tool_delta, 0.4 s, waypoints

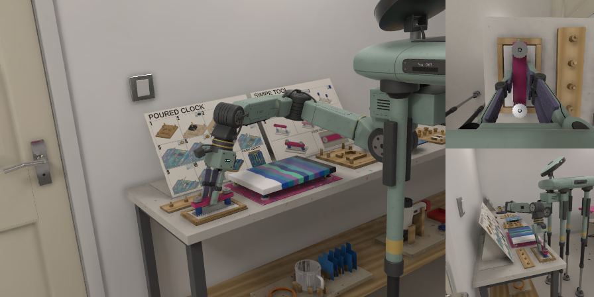R -77 491 1259, -29 94 -17, -52 -1 85, 23. Base. Camera 539, -2 26 96, 100 9 0

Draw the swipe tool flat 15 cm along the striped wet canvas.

R508502467501500501477 B500500500
